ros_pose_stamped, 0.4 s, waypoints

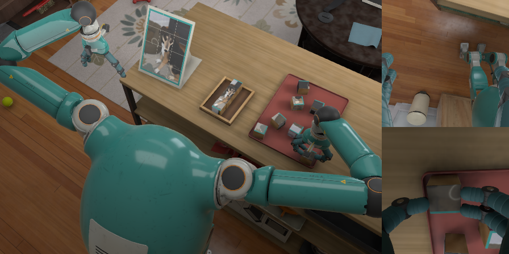R 382 -394 40, -1 0 -100, 12 99 0, 35, tips 0 -28 129, 12 25 131, -12 25 130. L 306 346 244, 0 0 -100, 0 -100 0, 126, tips 0 75 145, 12 -74 147, -12 -74 147. Base. Camera -295 -320 1191, 45 26 -85, 43 -90 -5
right_pose: {position: {x: 0.3820, y: -0.3945, z: 0.0398}, orientation: {x: -0.063, y: -0.998, z: 0.001, w: 0.003}}
right_gripper: {position: 0.0354}
right_thumb: {thumb_x: 0.0000, thumb_y: -0.0275, thumb_z: 0.1294}
right_index: {index_x: 0.0115, index_y: 0.0250, index_z: 0.1306}
right_middle: {middle_x: -0.0115, middle_y: 0.0249, middle_z: 0.1305}
left_pose: {position: {x: 0.3063, y: 0.3462, z: 0.2437}, orientation: {x: 1.000, y: 0.000, z: -0.001, w: 0.002}}
left_gripper: {position: 0.1261}
left_thumb: {thumb_x: 0.0000, thumb_y: 0.0751, thumb_z: 0.1454}
left_index: {index_x: 0.0115, index_y: -0.0741, index_z: 0.1465}
left_middle: {middle_x: -0.0115, middle_y: -0.0741, middle_z: 0.1465}
base: {forward: 0.0000, left: 0.0000, turn_left: 0.000}

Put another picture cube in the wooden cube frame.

right_pose: {position: {x: 0.3847, y: -0.3881, z: 0.0592}, orientation: {x: -0.063, y: -0.998, z: 0.001, w: 0.003}}
right_gripper: {position: 0.0185}
right_thumb: {thumb_x: 0.0000, thumb_y: -0.0245, thumb_z: 0.1285}
right_index: {index_x: 0.0115, index_y: 0.0212, index_z: 0.1293}
right_middle: {middle_x: -0.0115, middle_y: 0.0214, middle_z: 0.1300}
left_pose: {position: {x: 0.3063, y: 0.3461, z: 0.2438}, orientation: {x: 1.000, y: 0.000, z: 0.000, w: 0.000}}
base: {forward: 0.0000, left: -0.0005, turn_left: 0.000}
